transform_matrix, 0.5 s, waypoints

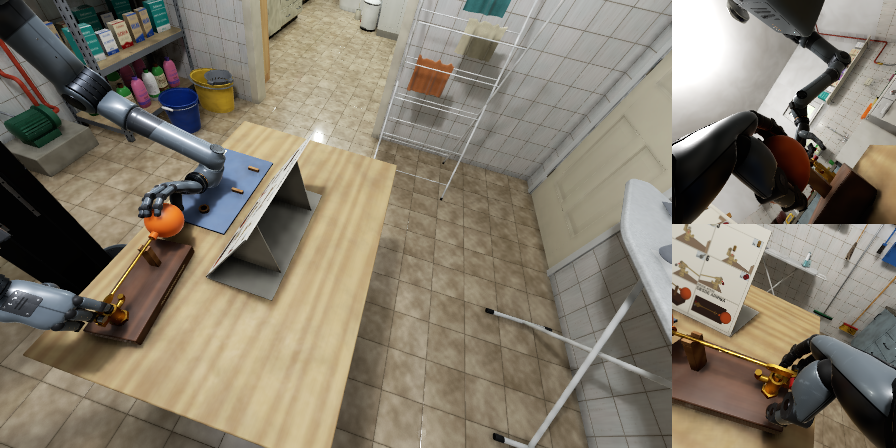R 502 -2 890, -9 25 -96, 95 30 -1, 32, tips 17 13 124, 27 79 125, 6 44 75, -13 40 67. L 405 225 885, 51 -79 -34, 10 44 -89, 82, tips 16 1 124, 28 -95 125, 6 -99 124, -17 -95 121. Base. Camera 978 66 1510, -27 56 -78, 81 57 13
right matrix: -0.291 0.953 -0.089 0.502 0.920 0.304 0.248 -0.002 0.264 -0.010 -0.965 0.890; gripper: 0.032; thumb: 0.017 0.013 0.124; index: 0.027 0.079 0.125; middle: 0.006 0.044 0.075; ring: -0.013 0.040 0.067
left matrix: -0.854 0.098 0.511 0.405 -0.422 0.445 -0.790 0.225 -0.305 -0.890 -0.338 0.885; gripper: 0.082; thumb: 0.016 0.001 0.124; index: 0.028 -0.095 0.125; middle: 0.006 -0.099 0.124; ring: -0.017 -0.095 0.121
base: 0.000 0.000 0.000

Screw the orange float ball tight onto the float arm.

right matrix: -0.291 0.953 -0.090 0.502 0.920 0.304 0.248 -0.002 0.264 -0.010 -0.965 0.890; middle: 0.006 0.044 0.074; ring: -0.013 0.041 0.066
left matrix: -0.481 0.556 0.678 0.409 -0.233 0.665 -0.710 0.227 -0.845 -0.500 -0.190 0.881; gripper: 0.067; thumb: 0.016 -0.002 0.124; index: 0.029 -0.094 0.125; middle: 0.006 -0.098 0.125; ring: -0.018 -0.094 0.121
